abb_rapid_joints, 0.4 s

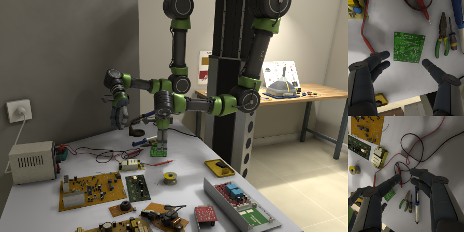R joints 27 -8 111 61 -104 80, 443 -246 122, 29 26 -92, -8 -95 -29, 17, tips 0 -18 145, 12 16 146, -12 16 147. L joints -34 4 93 48 -104 85, 349 -75 59, -9 -10 -99, -74 -67 13, 68, tips 0 44 146, 12 -42 147, -12 -42 147. Torso joints 649. Base. Camera 1146 644 543, -73 -60 -31, -64 77 2
T_ROB_R: MoveAbsJ [27.1,-7.9,111.4,60.7,-104.2,80.2], vmax, fine, tool0;
T_ROB_R: g_MoveTo 17.4;
T_ROB_R: Set_thumb [0.0,-18.1,145.1];
T_ROB_R: Set_index [11.5,16.2,146.3];
T_ROB_R: Set_middle [-11.5,16.5,146.5];
T_ROB_L: MoveAbsJ [-33.7,3.8,92.9,47.7,-104.3,84.7], vmax, fine, tool0;
T_ROB_L: g_MoveTo 68.3;
T_ROB_L: Set_thumb [0.0,43.5,145.8];
T_ROB_L: Set_index [11.5,-41.9,146.9];
T_ROB_L: Set_middle [-11.5,-41.8,146.6];
Set_torso [649.0];
Set_base [0.0,0.0,0.0];

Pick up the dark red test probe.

T_ROB_R: g_MoveTo 18.1;
T_ROB_R: Set_thumb [0.0,-18.1,145.7];
T_ROB_R: Set_index [11.5,16.6,146.4];
T_ROB_R: Set_middle [-11.5,16.8,146.7];
T_ROB_L: MoveAbsJ [-26.8,0.7,102.3,43.9,-103.4,95.0], vmax, fine, tool0;
T_ROB_L: g_MoveTo 68.2;
T_ROB_L: Set_thumb [0.0,43.2,145.8];
T_ROB_L: Set_index [11.5,-42.4,146.9];
T_ROB_L: Set_middle [-11.5,-42.0,146.6];
Set_base [-0.1,0.0,0.0];
